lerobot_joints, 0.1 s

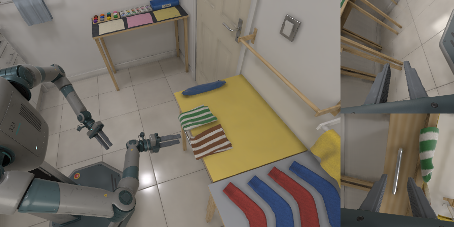R joints 47 16 -96 87 -33 -78 15, 709 -18 699, 98 -1 -21, 21 0 98, 44. L joints 0 61 -72 115 67 9 -94, 281 152 595, 40 -79 -46, -74 1 -67, 30. Torso joints 647. Base. Camera 582 -583 1641, 12 63 -77, 95 -29 -9
{"right_j1.pos": 47.3, "right_j2.pos": 15.6, "right_j3.pos": -96.1, "right_j4.pos": 86.9, "right_j5.pos": -33.2, "right_j6.pos": -77.8, "right_j7.pos": 15.2, "right_grip.pos": 34, "left_j1.pos": -0.5, "left_j2.pos": 61.1, "left_j3.pos": -72.1, "left_j4.pos": 114.8, "left_j5.pos": 67.1, "left_j6.pos": 9.4, "left_j7.pos": -94.0, "left_grip.pos": 23, "t1.pos": 647.2, "forward.pos": 0.0, "left.pos": 0.0, "turn_left.pos": 0.0}

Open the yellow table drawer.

{"right_j1.pos": 47.6, "right_j2.pos": 15.2, "right_j3.pos": -95.8, "right_j4.pos": 85.1, "right_j5.pos": -32.8, "right_j6.pos": -76.2, "right_j7.pos": 15.6, "right_grip.pos": 34, "left_j1.pos": -0.5, "left_j2.pos": 61.1, "left_j3.pos": -72.2, "left_j4.pos": 114.8, "left_j5.pos": 67.0, "left_j6.pos": 9.4, "left_j7.pos": -93.9, "left_grip.pos": 23, "t1.pos": 647.2, "forward.pos": 0.2, "left.pos": 0.0, "turn_left.pos": 0.0}
